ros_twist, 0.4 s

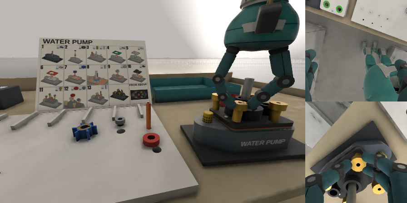R 309 -298 113, -1 -1 -100, 84 55 -1, 15, tips 0 -15 144, 12 17 146, -12 17 146. L 344 275 398, 0 0 -100, 0 -100 0, 126, tips 0 75 145, 12 -74 147, -12 -74 147. Base. Head -29 18. Camera 190 -45 187, 83 -45 -31, -48 -88 0

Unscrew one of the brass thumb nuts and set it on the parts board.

right_twist: {linear: {x: 0.003, y: -0.002, z: -0.001}, angular: {x: 0.01, y: 0.01, z: 1.91}}
right_gripper: {position: 0.001}
right_thumb: {thumb_x: 0.000, thumb_y: 0.000, thumb_z: 0.000}
right_index: {index_x: 0.000, index_y: 0.000, index_z: 0.000}
right_middle: {middle_x: 0.000, middle_y: 0.000, middle_z: 0.000}
left_twist: {linear: {x: 0.000, y: 0.000, z: 0.000}, angular: {x: 0.00, y: 0.00, z: 0.00}}
left_gripper: {position: 0.126}
left_thumb: {thumb_x: 0.000, thumb_y: 0.000, thumb_z: 0.000}
left_index: {index_x: 0.000, index_y: 0.000, index_z: 0.000}
left_middle: {middle_x: 0.000, middle_y: 0.000, middle_z: 0.000}
cmd_vel: {linear: {x: 0.000, y: 0.000}, angular: {z: 0.000}}
head: {pan: 0.00, tilt: 0.00}
